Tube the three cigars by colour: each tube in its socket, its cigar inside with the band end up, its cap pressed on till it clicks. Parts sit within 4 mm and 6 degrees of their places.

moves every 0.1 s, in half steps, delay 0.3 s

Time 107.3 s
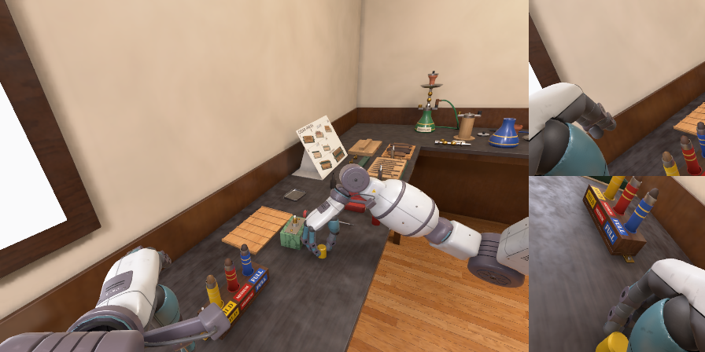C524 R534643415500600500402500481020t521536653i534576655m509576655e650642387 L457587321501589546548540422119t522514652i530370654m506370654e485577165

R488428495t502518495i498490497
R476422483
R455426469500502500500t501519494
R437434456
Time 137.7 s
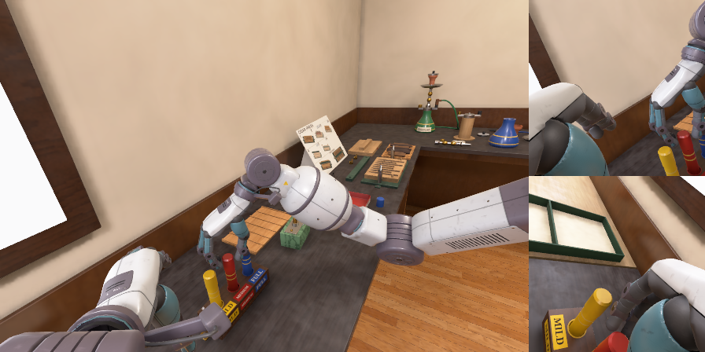C524 R466612376497600499404497471036t522530653i534586654m509586654e584624392 L457587321501589546548540422119t522514652i530370654m506370654e485577165

R501472502501486497500
R501480502501480497500
R501484502501478497500
R502490499501484497500
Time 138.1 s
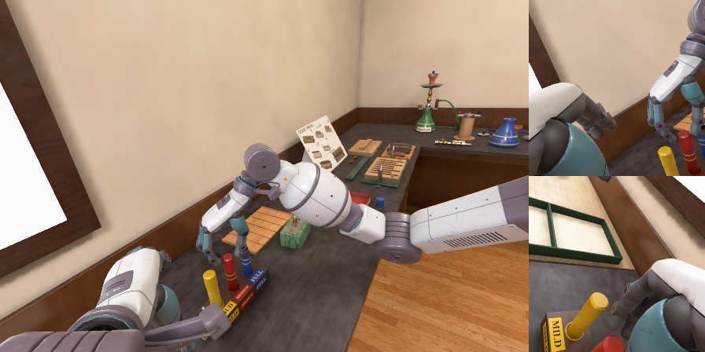C524 R466610376497600499404497471035t522531653i534586655m509585654e582622393 L457587321501589546548540422119t522514652i530370654m506370654e485577165

R500496500501492497500
hold
R500500500
Rt500503500i500496500m500497500
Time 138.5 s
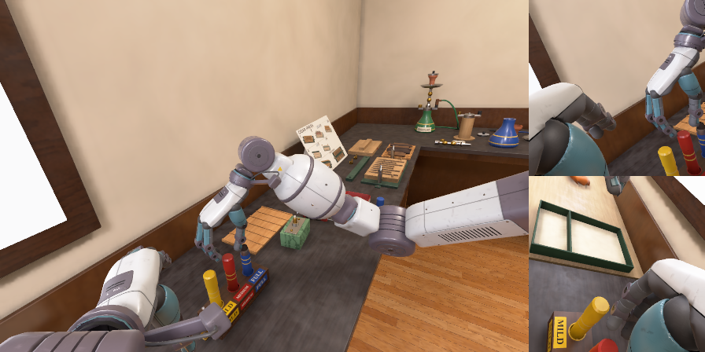C524 R467605376500600500410500457035t522530653i534585655m509585654e580618395 L457587321501589546548540422119t522514652i530370654m506370654e485577165

Rt500504500i500494500m500495500
Rt500504500
Rt500504500i500494500m500495500
Rt500504500i500494500m500495500
